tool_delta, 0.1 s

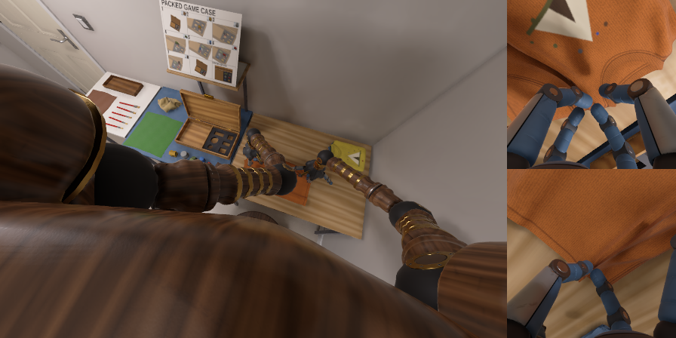R 365 1079 361, -2 100 -4, 33 4 94, 1, tips 0 -10 179, 146 0 157, 1 10 179, -145 0 159. L -6 1073 491, -1 100 -4, -33 -4 -94, 40, tips 0 30 179, 12 0 169, 0 -30 179, -12 0 170. Base. Head 18 69. Camera 1127, 0 93 36, 100 0 0

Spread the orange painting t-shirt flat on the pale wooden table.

R501502502499499500499t500500500i500500500m500499500r499500499 L500497500500500500499t500500500i490500493m500500500r510500493 B500500500
